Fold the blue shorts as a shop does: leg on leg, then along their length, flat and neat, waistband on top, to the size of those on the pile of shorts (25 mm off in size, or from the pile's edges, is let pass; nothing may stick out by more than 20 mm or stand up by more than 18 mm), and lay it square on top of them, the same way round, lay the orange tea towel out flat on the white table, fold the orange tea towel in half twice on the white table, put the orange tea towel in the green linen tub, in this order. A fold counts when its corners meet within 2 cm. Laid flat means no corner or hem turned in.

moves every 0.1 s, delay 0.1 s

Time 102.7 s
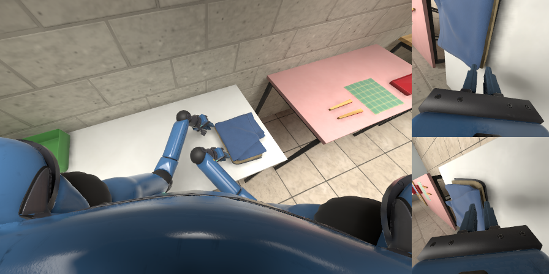C562 R527688321562575524430566473019e546650250 L507689371562575524430566473019e452646279 E505562

hold
L501500500
R500500500
L500500500
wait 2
R508497504501500504500 L500500500
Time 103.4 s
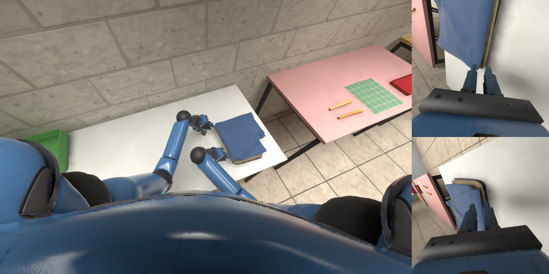C562 R527689321562575524430567473019e546649250 L507689371562575524430566473019e452646279 E505562

R517495509501499507497
R525493513502499510500
R530492517503499513500
R530492519503499513496
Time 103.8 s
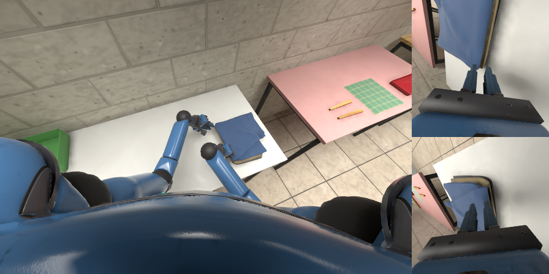C562 R535686325552582526423558474016e550650246 L507689371562575524430567473019e452646279 E505562

R529493521503499513497
R527495522503499513500
R526497522503499513500
R526498523502499512500
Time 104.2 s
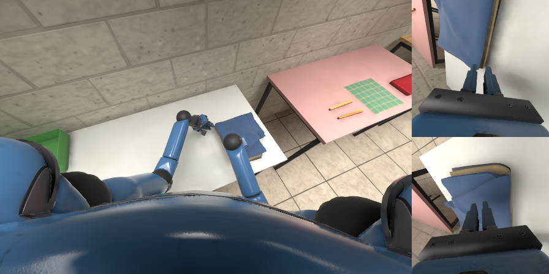C562 R548684335533589530413541474013e552650243 L507689371562575524430567473019e452646279 E505562

R526499524502498510500
R524501526502498509500
R523501529501498509500
R522500531501498509500
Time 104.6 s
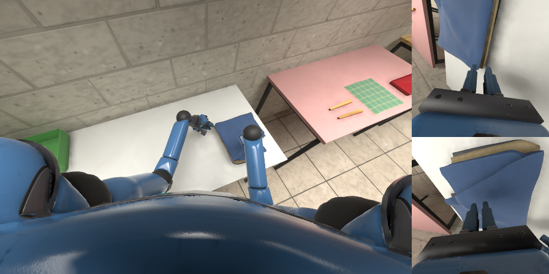C562 R559684346518593533408527473013e552650248 L507689371562575524430566473019e452646279 E505562

R520500532501498509500
R519501533501497508500
R518501533501497508500
R517502533501498509500
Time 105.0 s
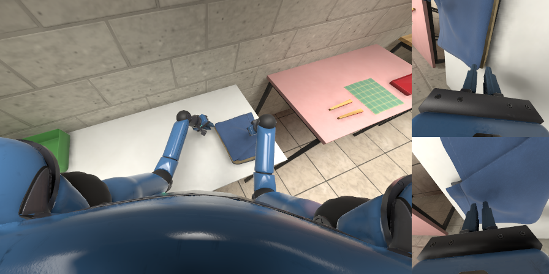C562 R568685360504594534406515469013e555648262 L507689371562575524430566473019e452646279 E505562

R516503532500498508500
R513505529499498506500
R510506527499498505500
R507506522499499504500
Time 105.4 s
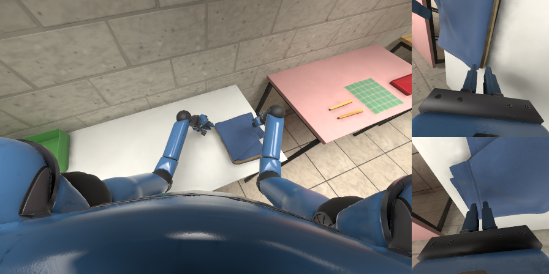C562 R575687374492594533406504466013e560643276 L507689371562575524430566473019e452646279 E505562

R505505515499500503500
R502503507
R501500502
hold
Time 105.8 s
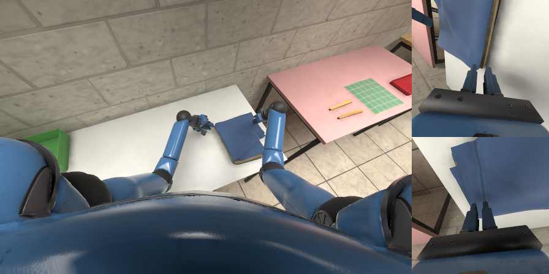C562 R577689380488594532406499466013e563639284 L507689371562575524430566473019e452646279 E505562

hold
R500502501
R499506503
R499508505500499500500
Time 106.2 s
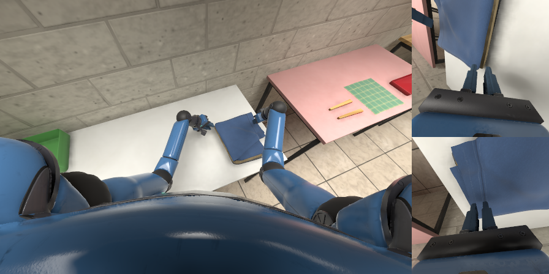C562 R577689380488594532406500466013e564639284 L507689371562575524430566473019e452646279 E505562

R499508506
R499507506
R498507506
R498506507501500499500
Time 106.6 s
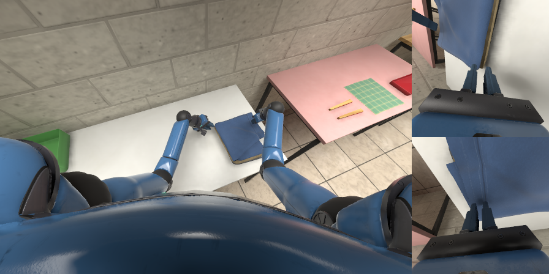C562 R576693383488594532406500465013e564638287 L507689371562575524430566473019e452646279 E505562

R498506507
R497505507
R497504507
R497504508
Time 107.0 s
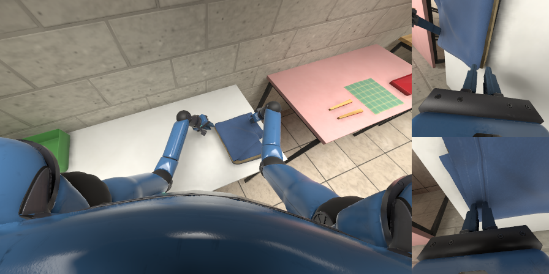C562 R575696386488594532406501465013e564636289 L507689371562575524430566473019e452646279 E505562

R497503509
R496502509
R496501509
R497501510
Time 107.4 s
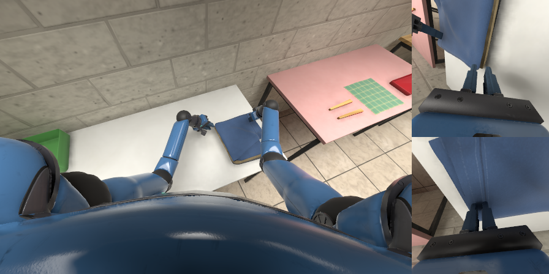C562 R573697390488594532406501465013e564634293 L507689371562575524430566473019e452646279 E505562

R497500509
R497500509
R497500509
R497499509
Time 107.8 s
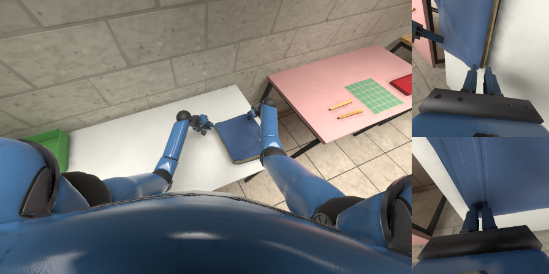C562 R572698395488594532406501465013e564631297 L507689371562575524430566473019e452646279 E505562

R498500508
R498500507
R498500505
hold
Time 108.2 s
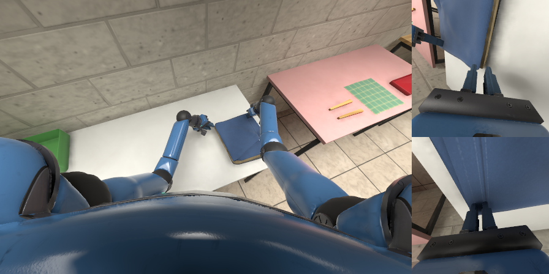C562 R571698398488594532406501465013e564628301 L507689371562575524430566473019e452646279 E505562

hold
hold
R500502500
R500504500
R500505500499500501500
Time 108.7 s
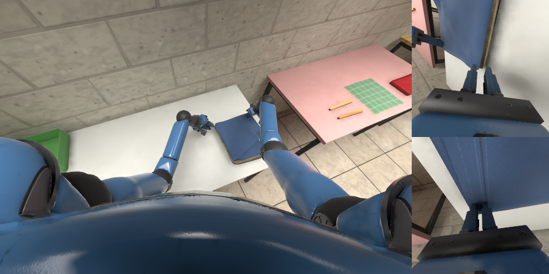C562 R571698399488594533406501465013e564627302 L507689371562575524430566473019e452646279 E505562

R500504500
R500503501
R499503503
R499503505
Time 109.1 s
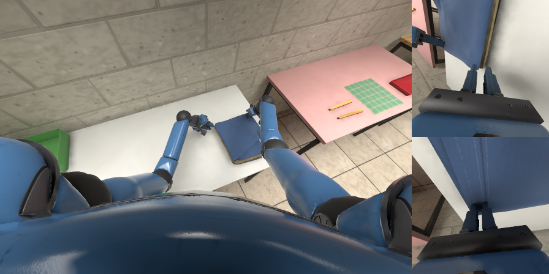C562 R571699399488594532406500465013e564626304 L507689371562575524430567473019e452646279 E505562

R499503507
R498503508
R498502508
R499503507
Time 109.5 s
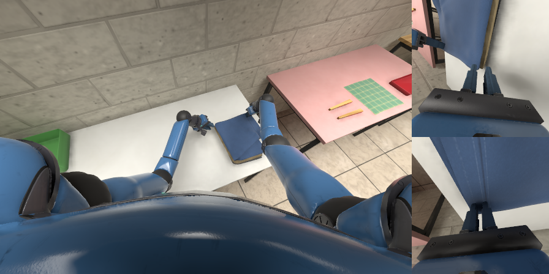C562 R571699402488594532406499465013e564622307 L507689371562575524430567473019e452646279 E505562

R499503506
hold
hold
hold
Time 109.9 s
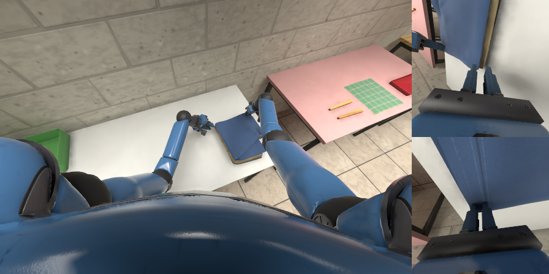C562 R570699403488594531406499465013e564620310 L507689371562575524430567473019e452646279 E505562

hold
R500493501501501500500
R501484500
R504479494
R507476485
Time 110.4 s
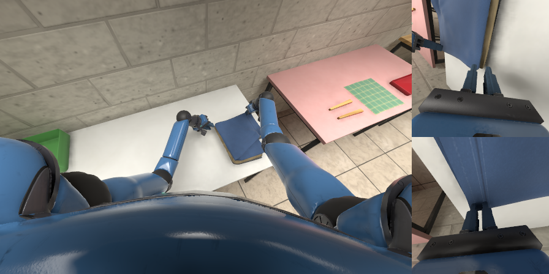C562 R570696403488594532406500465013e564622307 L507689371562575524430566473019e452646279 E505562

R510479475
R512483468
R513490467501500500500
R513496469503500501500
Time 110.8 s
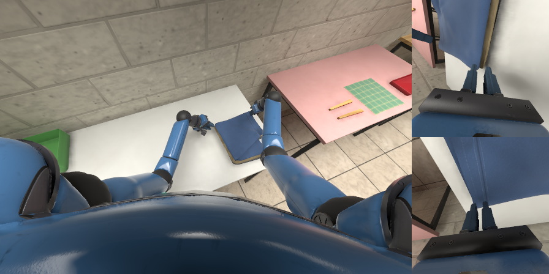C562 R574686393488594533406500466013e564632296 L507689371562575524430567473019e452646279 E505562

R512499470504500502500
R512499471505500502500
R512499470505500502500
R512499469505500502500
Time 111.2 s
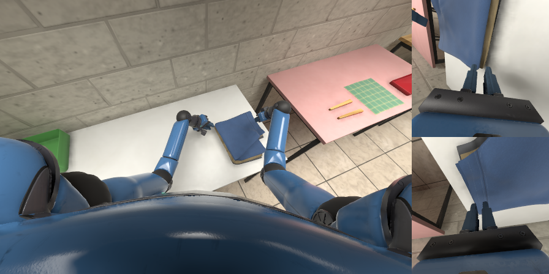C562 R580685380486591539406500466013e564641281 L507689371562575524430566473019e452646279 E505562

R512499470505500502500
R512499470505500502500
R513500469505500502500
R513500469505500502500
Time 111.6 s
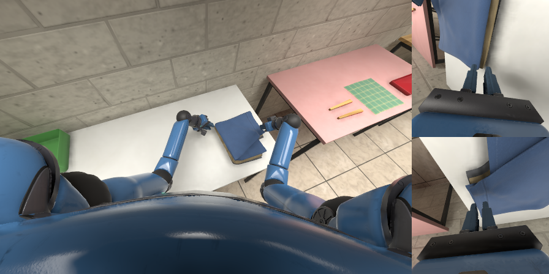C562 R585684366484587546406500466013e563646267 L507689371562575524430567473019e452646279 E505562

R512499471505500502500
R511499473504500501500
R508500478503500501500
R506500484503500501500
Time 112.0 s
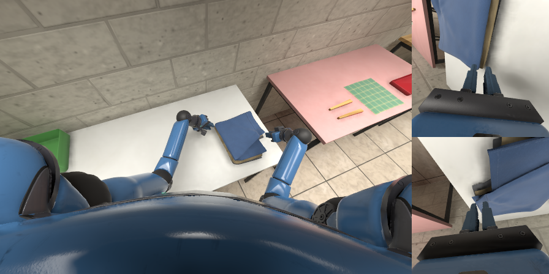C562 R591684353481583552406500466013e560649256 L507689371562575524430567473019e452646279 E505562

R504500492
R501500498
hold
hold
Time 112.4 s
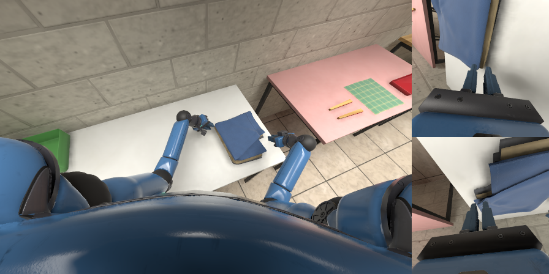C562 R592684349481582554406500466013e559649252 L507689371562575524430566473019e452646279 E505562

R500500506498500500500
R500501512496500499500
R499502517495500498500
R499503519494500498500
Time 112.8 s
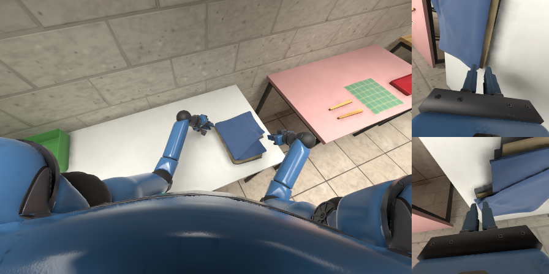C562 R592684352481583552406500466013e561649255 L507689371562575524430566473019e452646279 E505562

R498504518494499498500
R498505515495499498500
R498508512
R497511510
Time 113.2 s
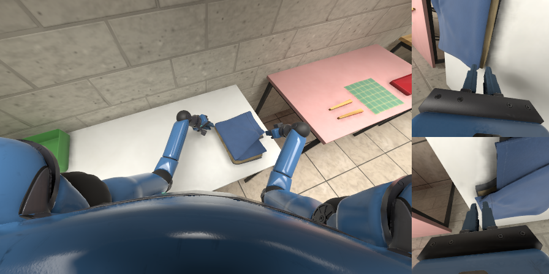C562 R592686359483588544406500465013e564647264 L507689371562575524430566473019e452646279 E505562

R498512507
R499510505
R499505502
hold
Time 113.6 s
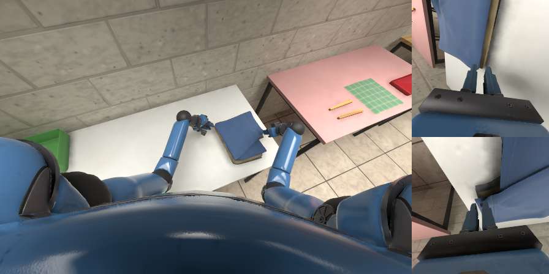C562 R591691363484588544406500465013e564646266 L507689371562575524430566473019e452646279 E505562

hold
hold
R500501500
R500504500
R500505500
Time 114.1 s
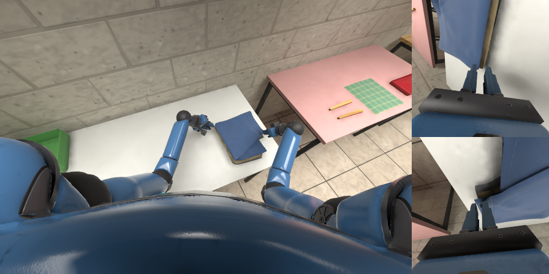C562 R591692363484588544406500465013e564646266 L507689371562575524430566473019e452646279 E505562

R500505500
R500505500
R500505500
R500505500
